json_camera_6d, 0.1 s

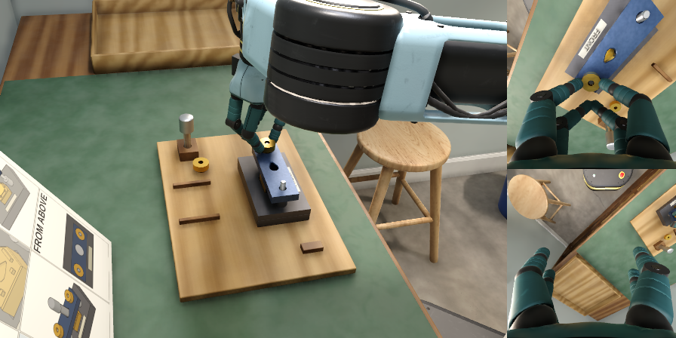R 129 -413 870, -4 78 63, -47 54 -70, 112, tips 19 -66 131, 19 66 131, -19 66 131, -19 -66 131. L 5 -52 779, -4 78 63, -65 46 -61, 19, tips 19 17 130, 19 -18 131, -19 -5 130, -19 5 130. Camera 1334, 4 -78 -63
{"right": {"position": [0.129, -0.413, 0.870], "rotation": [0.880, 0.325, -0.346, -0.473, 0.537, -0.698], "gripper": 0.112, "thumb": [0.019, -0.066, 0.131], "index": [0.019, 0.066, 0.131], "middle": [-0.019, 0.066, 0.131], "ring": [-0.019, -0.066, 0.131]}, "left": {"position": [0.005, -0.052, 0.779], "rotation": [0.763, 0.428, -0.485, -0.646, 0.463, -0.607], "gripper": 0.019, "thumb": [0.019, 0.017, 0.130], "index": [0.019, -0.018, 0.131], "middle": [-0.019, -0.005, 0.130], "ring": [-0.019, 0.005, 0.130]}}

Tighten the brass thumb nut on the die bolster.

{"right": {"position": [0.129, -0.413, 0.870], "rotation": [0.879, 0.326, -0.347, -0.475, 0.537, -0.698], "gripper": 0.112, "thumb": [0.019, -0.066, 0.131], "index": [0.019, 0.066, 0.131], "middle": [-0.019, 0.066, 0.131], "ring": [-0.019, -0.066, 0.131]}, "left": {"position": [0.008, -0.054, 0.781], "rotation": [0.612, 0.513, -0.602, -0.790, 0.363, -0.493], "gripper": 0.005, "thumb": [0.019, -0.004, 0.120], "index": [0.019, 0.016, 0.111], "middle": [-0.019, 0.025, 0.107], "ring": [-0.019, -0.026, 0.107]}}
